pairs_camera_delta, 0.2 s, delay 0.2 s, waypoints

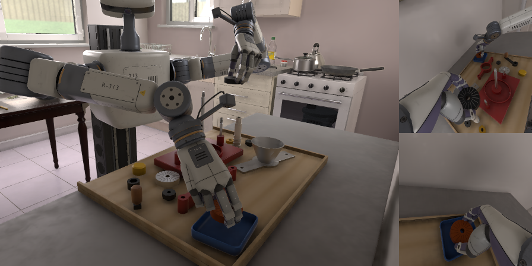R 47 143 539, 24 86 45, 34 36 -87, 51, tips 16 13 125, 24 80 126, 6 78 126, -10 43 56, -22 42 51. L 111 -172 870, -28 93 24, -33 -33 88, 51, tips 15 -15 125, 24 -81 126, 6 -80 125, -10 -43 57, -22 -42 51. Base. Camera 1210, 3 -94 -34

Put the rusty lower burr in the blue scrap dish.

R: position x=+1 y=+11 z=+4 rotation rx=+0.0 ry=-0.2 rz=-0.4 grip=-12 thumb thumb_x=+0 thumb_y=-1 thumb_z=+0 index index_x=+0 index_y=+1 index_z=+0 middle middle_x=+0 middle_y=+1 middle_z=+0 ring ring_x=-1 ring_y=-1 ring_z=+0 little little_x=+0 little_y=+0 little_z=+0 | L: position x=+0 y=-1 z=+0 rotation rx=+0.1 ry=+0.7 rz=+0.1 grip=-15 thumb thumb_x=+2 thumb_y=-16 thumb_z=-3 index index_x=+0 index_y=+9 index_z=-1 middle middle_x=-1 middle_y=+8 middle_z=-2 ring ring_x=+0 ring_y=-1 ring_z=-1 little little_x=+0 little_y=+0 little_z=+0 | base forward=+0 left=-1 turn_left=+0.0
